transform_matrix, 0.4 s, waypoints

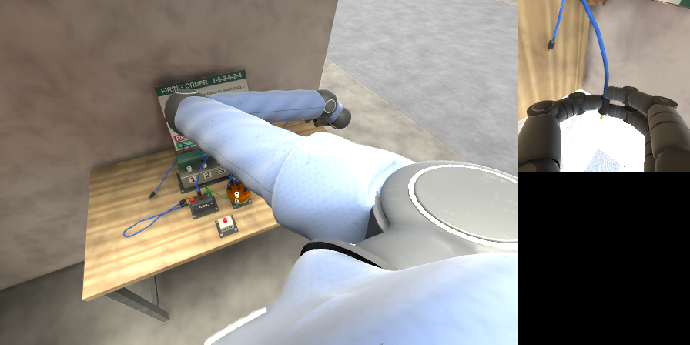R 670 -791 287, 79 -41 -45, 49 -1 87, 4, tips 0 -14 157, 15 10 160, -15 16 160. Base. Head -38 50. Camera 118 -54 900, 50 -40 -77, -62 -78 0
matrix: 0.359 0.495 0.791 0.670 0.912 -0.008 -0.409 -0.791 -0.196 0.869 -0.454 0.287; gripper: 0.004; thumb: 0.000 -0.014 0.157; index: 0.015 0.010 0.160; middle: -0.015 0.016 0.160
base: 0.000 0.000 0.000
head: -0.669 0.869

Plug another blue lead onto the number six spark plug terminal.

matrix: 0.288 0.237 0.928 0.694 0.913 -0.360 -0.192 -0.730 0.288 0.903 -0.320 0.254; gripper: 0.000; thumb: 0.000 0.001 0.148; index: 0.015 -0.002 0.152; middle: -0.015 0.001 0.152
